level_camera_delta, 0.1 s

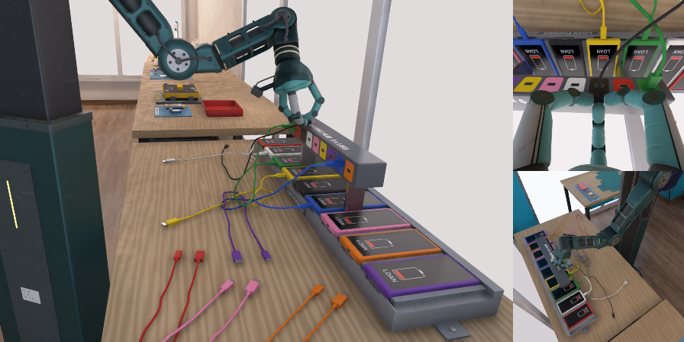R 133 233 945, 37 93 4, 26 -15 96, 9, tips 0 -17 136, 16 9 136, -3 2 133. Base. Camera 412, 2 36 93, 100 -4 0

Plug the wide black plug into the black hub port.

R500508500501499499498t500502499i497499499m498501502 B500500500
